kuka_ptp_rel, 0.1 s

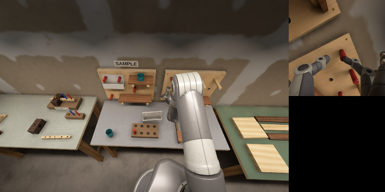R joints -35 57 -9 116 37 -103 69, 695 306 380, 90 42 6, 16 -47 87, 41, tips 0 -34 176, 30 124 157, 0 31 175, -30 124 157. Torso joints 950. Base. Head 28 50. Camera -1 188 1045, 57 30 -76, 47 -88 0

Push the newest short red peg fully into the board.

PTP_REL {A1 0.19, A2 -0.69, A3 0.41, A4 1.81, A5 0.67, A6 -1.69, A7 0.41}
GRIP(43.7)
SET_base({forward 0.4, left 0.0, turn_left 0.04})
